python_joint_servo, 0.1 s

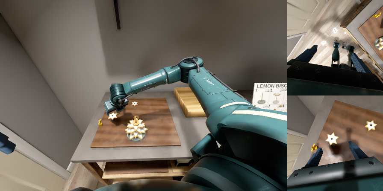R joints 97 36 -109 106 -118 64 76, 535 -125 106, 49 4 -87, 6 -100 -1, 84. L joints -29 132 48 119 127 -82 54, 356 217 290, 0 0 -100, 0 -100 0, 110. Torso joints 430. Base. Head -32 36. Camera 103 -47 513, 68 -43 -59, -54 -84 0
right.servo_j([1.688, 0.626, -1.901, 1.849, -2.066, 1.115, 1.332])
right.gripper.move(0.084)
left.servo_j([-0.504, 2.307, 0.842, 2.084, 2.213, -1.424, 0.944])
left.gripper.move(0.110)
torso.move(0.430)
base.move(0.000, 0.000, 0.000)
head.move(-0.566, 0.635)

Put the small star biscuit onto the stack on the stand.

right.servo_j([1.604, 0.535, -1.906, 1.659, -2.091, 1.016, 1.249])
left.servo_j([-0.502, 2.307, 0.843, 2.084, 2.214, -1.424, 0.944])
head.move(-0.564, 0.635)
